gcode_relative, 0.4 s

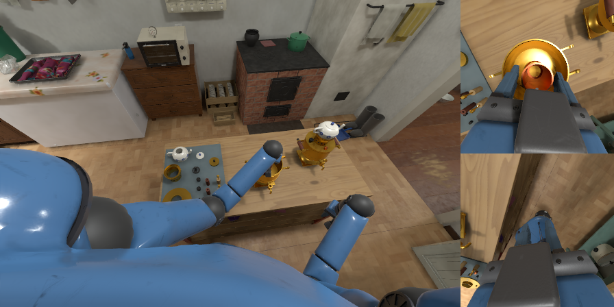R 386 -364 169, 7 -3 -100, -52 -85 -1, 32. L 594 -60 224, 42 -5 -91, -14 -99 0, 72. Base. Head 14 56. Camera 100 18 945, 55 14 -83, 25 -97 0

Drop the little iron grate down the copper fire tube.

T2 G91 G1 X-17.3 Y1.8 Z36.9
